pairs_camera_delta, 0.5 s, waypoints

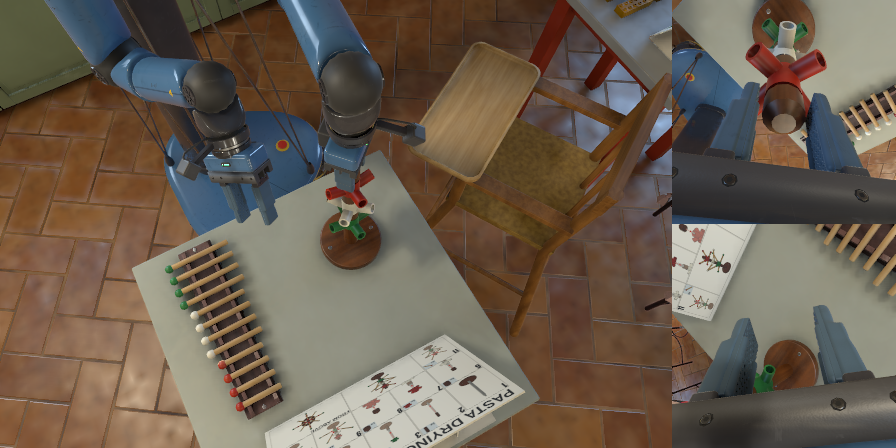R -136 -17 874, 22 83 51, -87 -6 49, 48. L 24 -85 827, 2 38 93, -35 87 -35, 40. Base. Camera 1859, -3 -38 -93

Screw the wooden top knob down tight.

R: position x=+0 y=+0 z=+0 | L: position x=+0 y=+0 z=+1 rotation rx=-1.3 ry=-23.7 rz=-58.5 | base forward=+0 left=+0 turn_left=+0.0
